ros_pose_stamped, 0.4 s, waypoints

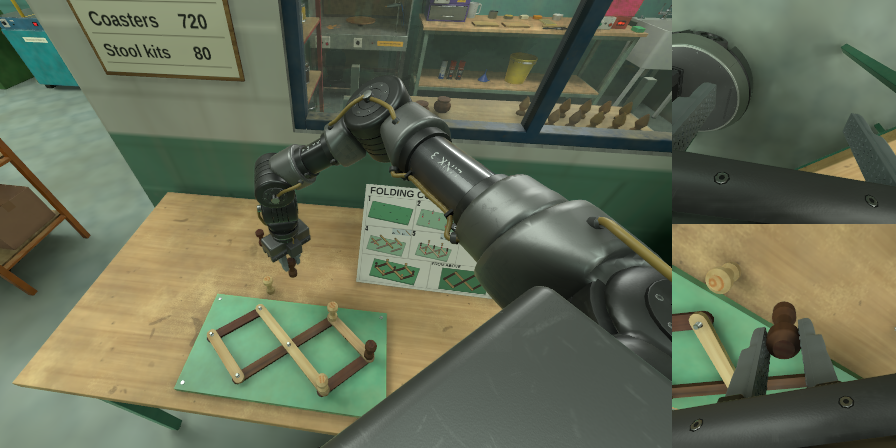R 571 -179 136, 1 0 -100, 14 -99 1, 25. L 331 450 163, 0 0 -100, 99 13 0, 110. Base. Camera 118 -42 766, 59 -36 -72, -52 -85 0
right_pose: {position: {x: 0.5705, y: -0.1792, z: 0.1362}, orientation: {x: 0.997, y: 0.073, z: 0.003, w: 0.002}}
right_gripper: {position: 0.0254}
left_pose: {position: {x: 0.3308, y: 0.4497, z: 0.1631}, orientation: {x: -0.661, y: -0.750, z: -0.001, w: 0.002}}
left_gripper: {position: 0.1100}
base: {forward: 0.0000, left: 0.0000, turn_left: 0.000}

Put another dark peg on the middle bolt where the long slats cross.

right_pose: {position: {x: 0.5032, y: -0.1393, z: 0.1418}, orientation: {x: 0.921, y: 0.390, z: 0.001, w: 0.001}}
right_gripper: {position: 0.0003}
left_pose: {position: {x: 0.3309, y: 0.4497, z: 0.1631}, orientation: {x: -0.661, y: -0.750, z: -0.001, w: 0.001}}
base: {forward: 0.0001, left: 0.0000, turn_left: 0.000}
